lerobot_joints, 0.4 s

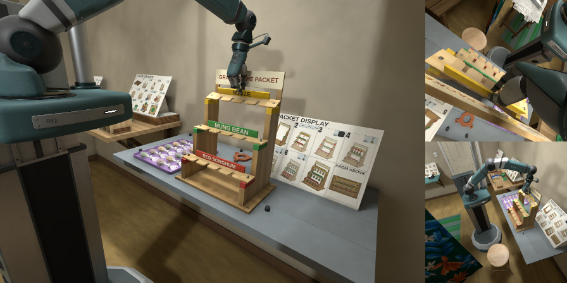R joints -65 45 64 80 171, 331 547 377, 11 45 -89, -26 -85 -46, 0, tips 15 37 124, 16 54 125, 6 45 63. Torso joints 718. Base. Camera 646 -222 446, -46 82 -33, 86 50 4
{"j1.pos": -64.6, "j2.pos": 44.9, "j3.pos": 64.3, "j4.pos": 80.3, "j5.pos": 171.1, "grip.pos": 0, "thumb_x.pos": 14.7, "thumb_y.pos": 37.2, "thumb_z.pos": 124.2, "index_x.pos": 16.3, "index_y.pos": 53.5, "index_z.pos": 125.4, "middle_x.pos": 6.2, "middle_y.pos": 44.9, "middle_z.pos": 62.6, "t1.pos": 718.0, "forward.pos": 0.0, "left.pos": 0.0, "turn_left.pos": 0.0}

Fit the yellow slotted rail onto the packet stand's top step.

{"j1.pos": -64.6, "j2.pos": 45.2, "j3.pos": 63.7, "j4.pos": 80.6, "j5.pos": 171.1, "grip.pos": 0, "thumb_x.pos": 16.3, "thumb_y.pos": 45.6, "thumb_z.pos": 121.7, "index_x.pos": 17.3, "index_y.pos": 45.5, "index_z.pos": 122.4, "middle_x.pos": 6.1, "middle_y.pos": 45.0, "middle_z.pos": 62.6, "t1.pos": 718.0, "forward.pos": 0.0, "left.pos": 0.0, "turn_left.pos": 0.0}
